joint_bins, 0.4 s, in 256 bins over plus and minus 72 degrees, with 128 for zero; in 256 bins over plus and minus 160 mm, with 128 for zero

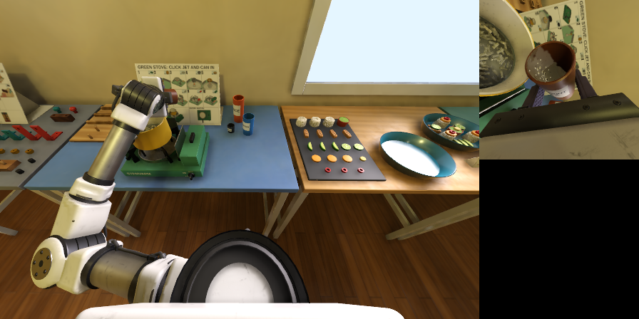R joints -84 75 62 117 131 71 -122, 788 278 272, 87 21 -45, 46 1 89, 55. Torso joints 640. Base. Head 0 50. Camera 247 0 567, 64 0 -77, 0 -100 0

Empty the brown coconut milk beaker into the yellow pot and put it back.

146 158 148 115 126 158 149 113 131 128 128 128 128 128
